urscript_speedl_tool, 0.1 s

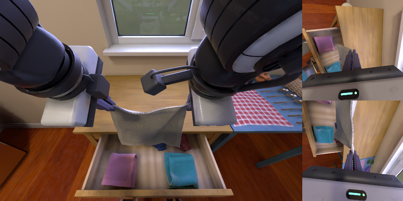R 118 231 208, 18 87 46, 0 -47 88, 3. L -122 232 207, 0 88 48, 1 -48 88, 4. Base. Head 0 45. Camera 1290, 0 71 71, 100 0 0

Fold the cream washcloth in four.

speedl(in_tool([0.007, 0.062, 0.070, -0.12, 0.05, 0.05]), a=5) # right
rq_move(249) # right
speedl(in_tool([0.003, 0.050, 0.074, -0.14, 0.00, 0.00]), a=5) # left
rq_move(244) # left
set_base([0.000, 0.000, 0.00])
set_head([0.00, 0.00])
